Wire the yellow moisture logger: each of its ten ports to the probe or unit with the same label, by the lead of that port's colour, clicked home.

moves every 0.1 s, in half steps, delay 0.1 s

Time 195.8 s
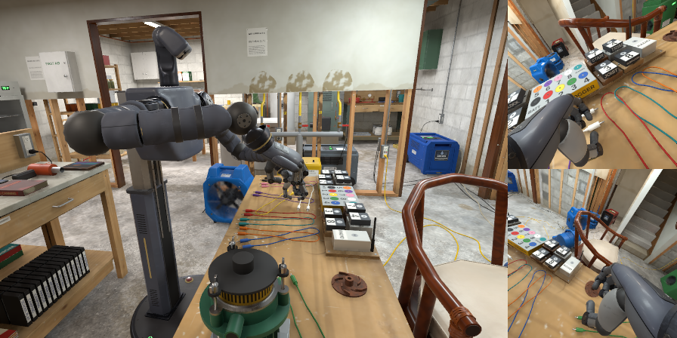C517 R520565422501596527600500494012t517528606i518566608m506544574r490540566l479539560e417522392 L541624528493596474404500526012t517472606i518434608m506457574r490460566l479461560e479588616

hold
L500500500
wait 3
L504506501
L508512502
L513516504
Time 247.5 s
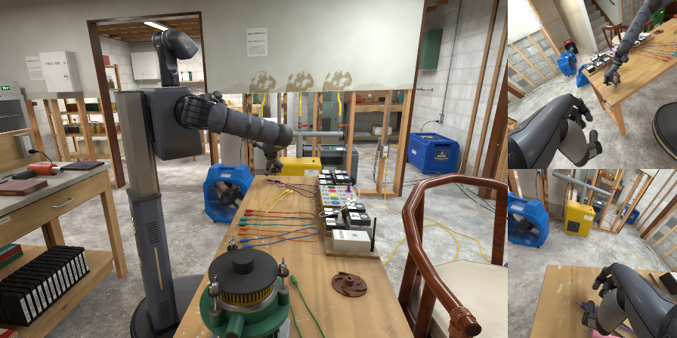C517 R519625622477596515561502579012t517528607i517566608m506544574r490540566l479539560e526551519 L461565684492596474405500531008t517469606i518437608m506457574r490459566l478461559e374532670

hold
hold
hold
hold
hold
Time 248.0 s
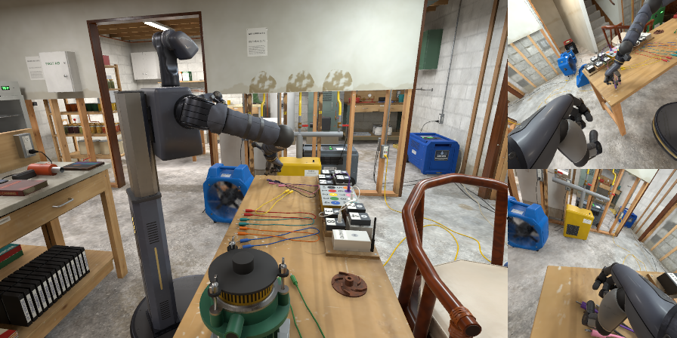C517 R519624621478596517561500579012t517528607i517566608m506544574r490540566l479539560e527551518 L461565684492596474405500531008t517469606i518437608m506457574r490459566l478461559e374532670

hold
R497500495
R496500491500502500500
R494500477
R490500468500502500500
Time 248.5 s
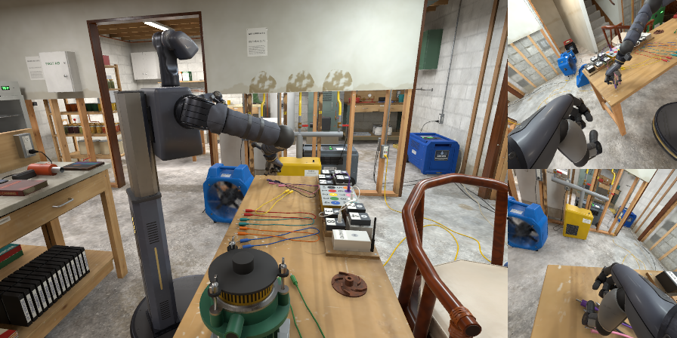C517 R518624620478596517561500579012t517528607i517566608m506544574r490540566l479539560e527551517 L461565684492596474405500531008t517469606i518437608m506457574r490459566l478461559e374532670

R491500473500504500500
R494500486
hold
R498500499
hold
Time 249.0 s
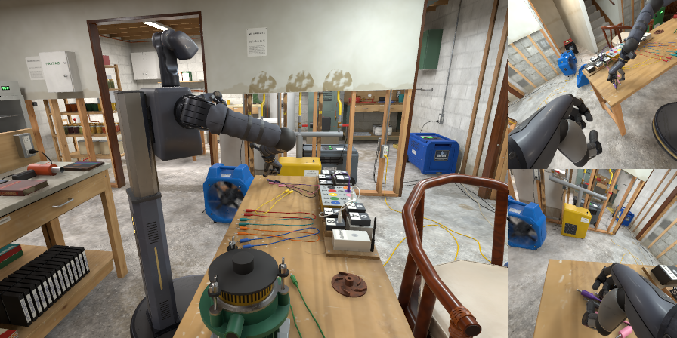C517 R517624615479596518563500578012t517528607i517566608m506544574r490540566l479539560e528553512 L461565684492596474405500531008t517469606i518437608m506457574r490459566l478461559e374532670

hold
hold
R505504504495498503500
R509510511490498505500
R517520520485496510500
R522526525481494515500
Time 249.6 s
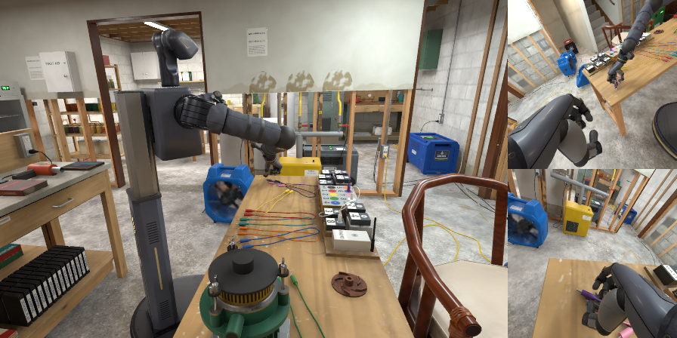C517 R518625616476596514562504578012t517528607i517566608m506544574r490540566l479539560e528551515 L461565684492596474405500531008t517469606i518437608m506457574r490459566l478461559e374532670

R521518523484496512500e487484551
R513512514490498507500e489490537
R505516506
R500524500
R494520505500500500500
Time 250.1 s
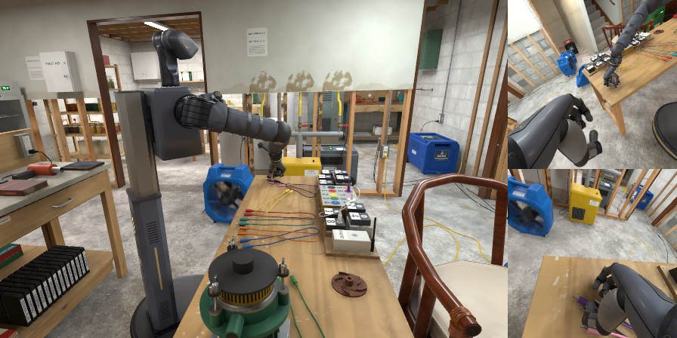C517 R522631620467594501558519579012t517528607i517566608m506544574r490540566l479539560e525549526 L461565684492596474405500531008t517469606i518437608m506457574r490459566l478461559e374532670

R488510511
R485510515
R487510515t501499502
R492510514
R498508514
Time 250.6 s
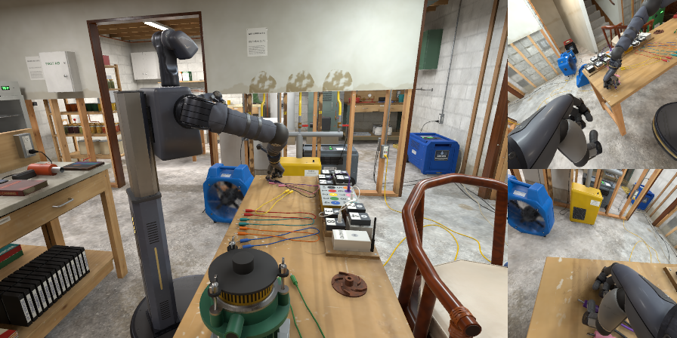C517 R520632623467594501558519579011t517529605i517566608m506544574r490540566l479539560e522551529 L461565684492596474405500531008t517469606i518437608m506457574r490459566l478461559e374532670

R504508514
R507508512t500498502
hold
R499500498
R496488493
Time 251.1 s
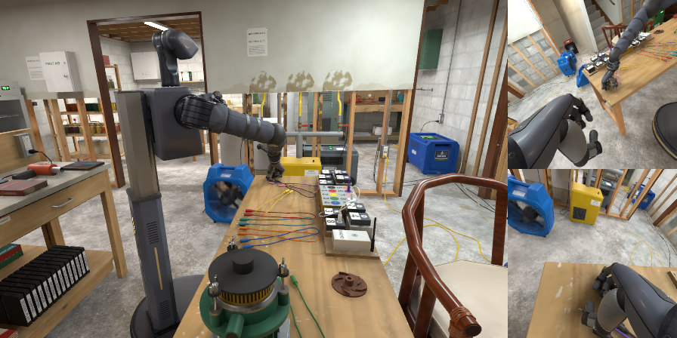C517 R520633627467594501558519579012t518528607i517566608m506544574r490540566l479539560e520552532 L461565684492596474405500531008t517469606i518437608m506457574r490459566l478461559e374532670

R496476491502500499500t499499501
R496470486508500494500t499500500
R493472479516500488500t500501499
R492472477519500485500e524488453
R492474479518500487500t500501499e519492457
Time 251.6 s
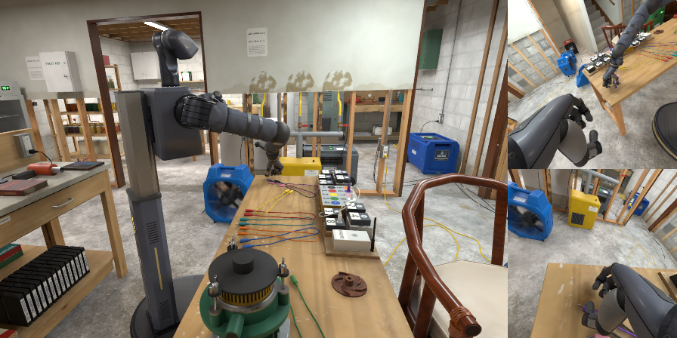C517 R519628624472596507559511580012t517527607i517566608m506544574r490540566l479539560e525549526 L461565684492596474405500531008t517469606i518437608m506457574r490459566l478461559e374532670

R495484488512500493500e508502471
R497496495
hold
hold
hold
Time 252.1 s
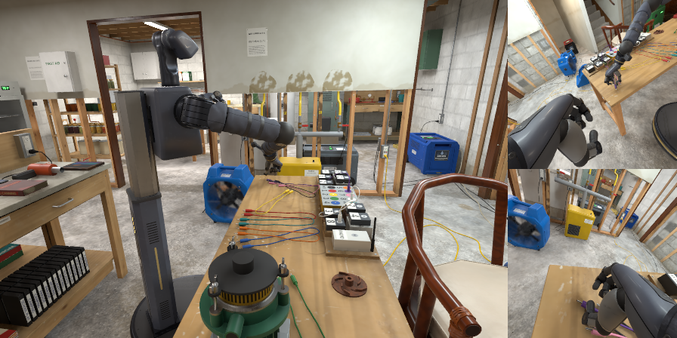C517 R518624621478596516560500580012t517528606i517566608m506544574r490540566l479539560e527548519 L461565684492596474405500531008t517469606i518437608m506457574r490459566l478461559e374532670

hold
hold
hold
R499500496
R496500491500502500500
R494500477500504500500
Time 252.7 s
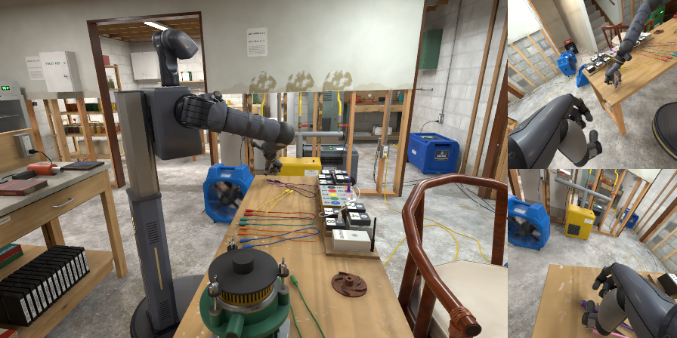C517 R518624621478596516560500580012t517528606i517566608m506544574r490540566l479539560e527548519 L461565684492596474405500531008t517469606i518437608m506457574r490459566l478461559e374532670

R492500469500504500500
R495500476502504501500
R496500484
hold
hold
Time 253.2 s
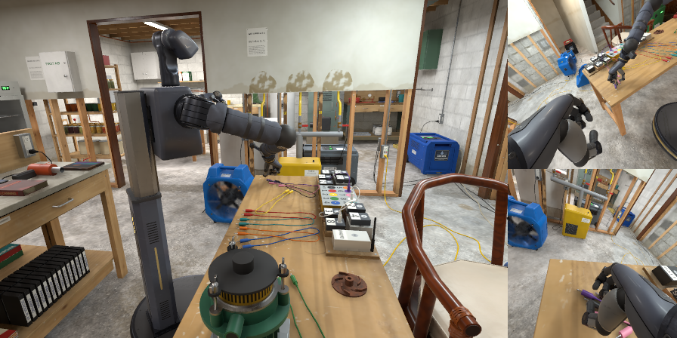C517 R517624615478596518562500578012t517528606i517566608m506544574r490540566l479539560e528550513 L461565684492596474405500531008t517469606i518437608m506457574r490459566l478461559e374532670

hold
hold
hold
R505504504495500503500
R509510511490498505500
R517520520485496510500
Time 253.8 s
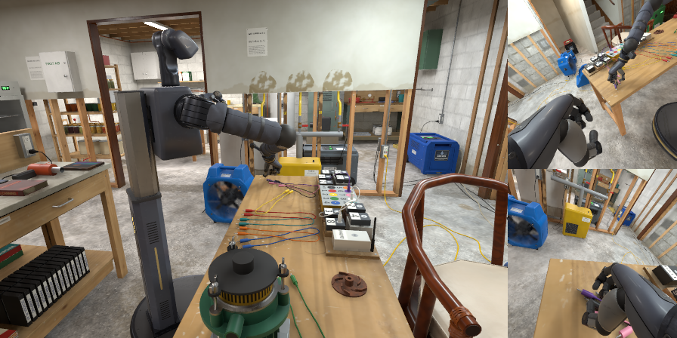C517 R517624615477596516562502578012t517528606i517566608m506544574r490540566l479539560e528550514 L461565684492596474405500531008t517469606i518437608m506457574r490459566l478461559e374532670

R522526523481496515500
R519518522484496512500
R511512513490498507500e489494537
R505518506e492502521
R502524501
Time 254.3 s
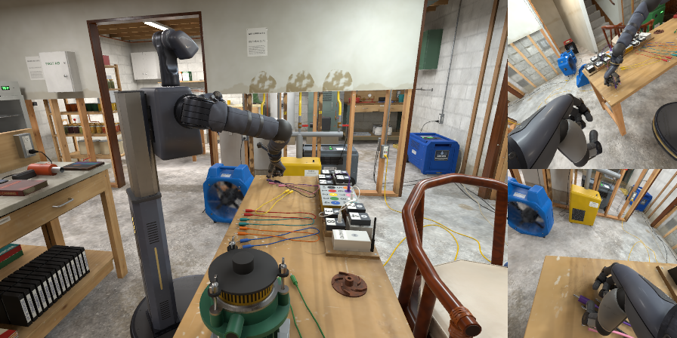C517 R521630620467595502558519579012t517528606i517566608m506544574r490540566l479539560e525546526 L461565684492596474405500531008t517469606i518437608m506457574r490459566l478461559e374532670

R494520505500500500500
R487510511
R483510514
R487510515
R492508514t500498503
